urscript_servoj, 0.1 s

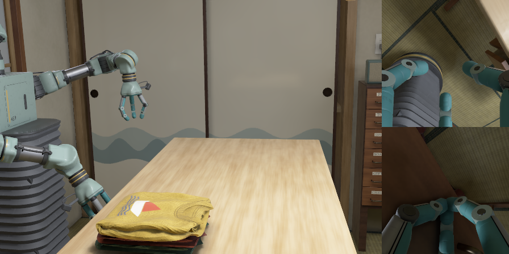R joints 76 58 -98 96 -144 57 100, 604 -368 722, 55 -1 -83, -41 87 -28, 0, tips 0 -4 145, 5 5 147, -5 5 146. L joints 110 43 -98 102 -114 109 13, 508 222 949, 9 -1 -100, 98 -17 9, 52, tips 0 34 146, 29 -17 147, -29 -17 147. Torso joints 246. Base. Camera 1128 -1636 1290, -19 96 -20, 98 19 -3
servoj([1.3280, 1.0150, -1.7055, 1.6746, -2.5084, 0.9866, 1.7447]) # right
rq_move(255) # right
set_thumb([0.000, -0.004, 0.145]) # right
set_index([0.005, 0.005, 0.147]) # right
set_middle([-0.005, 0.005, 0.146]) # right
servoj([1.9182, 0.7525, -1.7088, 1.7757, -1.9867, 1.9025, 0.2323]) # left
rq_move(162) # left
set_thumb([0.000, 0.034, 0.146]) # left
set_index([0.029, -0.017, 0.147]) # left
set_middle([-0.029, -0.017, 0.147]) # left
set_torso([0.246])
set_base([0.000, 0.000, 0.0000])

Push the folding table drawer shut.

servoj([1.3275, 1.0041, -1.7021, 1.6525, -2.4976, 0.9755, 1.7344]) # right
rq_move(199) # right
set_thumb([0.000, 0.017, 0.131]) # right
set_index([-0.024, -0.014, 0.121]) # right
set_middle([0.021, -0.012, 0.123]) # right
set_thumb([0.000, 0.034, 0.147]) # left
set_base([0.000, 0.000, -0.0001])
